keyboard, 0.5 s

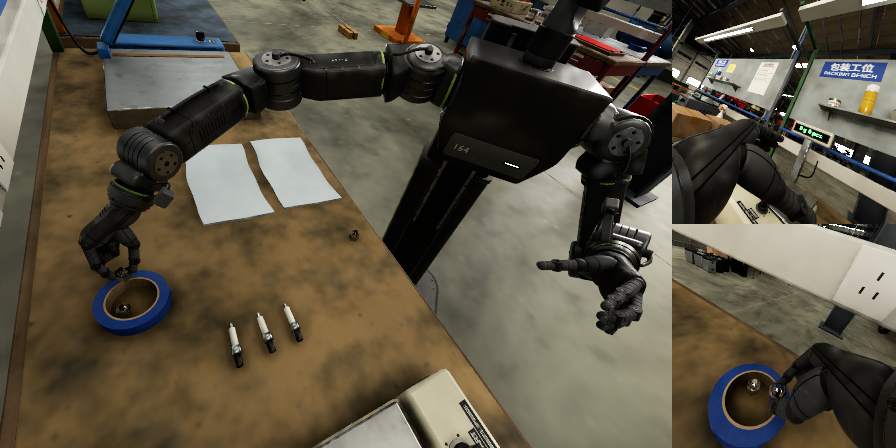R -272 483 290, 20 93 -30, -81 -2 -58, 8, tips 12 24 104, 13 52 105, 6 38 52, -8 36 47, -19 35 43. L 377 286 219, -97 19 -16, -7 41 91, 81, tips 13 10 103, 18 -89 104, 3 -89 105, -11 -90 102, -24 -88 86. Camera 549, 14 72 68, 98 -19 0

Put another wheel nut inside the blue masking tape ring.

R> d6 f9 s9 q1 x8 thumb 2 0 1
